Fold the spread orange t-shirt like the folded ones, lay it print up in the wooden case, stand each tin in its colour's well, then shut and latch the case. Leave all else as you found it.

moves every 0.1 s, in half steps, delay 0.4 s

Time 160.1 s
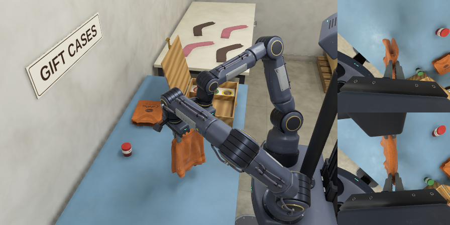C538 R524707490485599498433491573007e600637530 L504707472505599516433492574006e548650400

R487490552502464504500 L517490534502464502500
R487492552502464504500 L517492536502466504500
R489494550502466502500 L517492536502466504500
R491496544502470502500 L513494532502470502500
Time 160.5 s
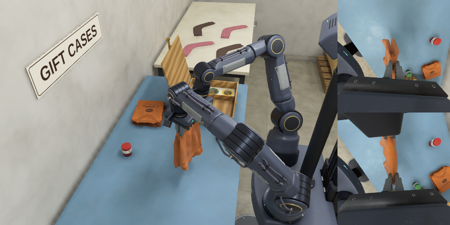C538 R521704501484599494416489553007e602638534 L507704479498598517416489554006e551647403

R491498534502476502500 L512498526502476502500
R496500524500484502500 L510500520500484502500
R498500512500492502500 L506500510500492500500
hold
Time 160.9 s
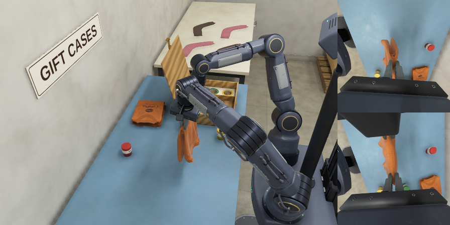C538 R518702512484598491406487531007e603639538 L510703486492598517406487532006e553645408

hold
hold
hold
hold
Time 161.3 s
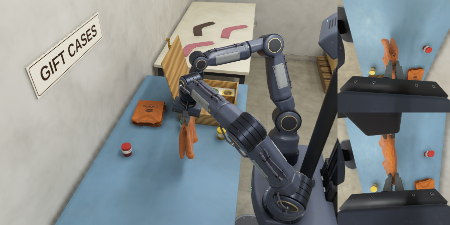C538 R517702516483598490404486524007e603639539 L511702489490598517404486525006e554645410

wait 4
R502500498500498500500 B500499500
B500495500
B500486500
B500476500
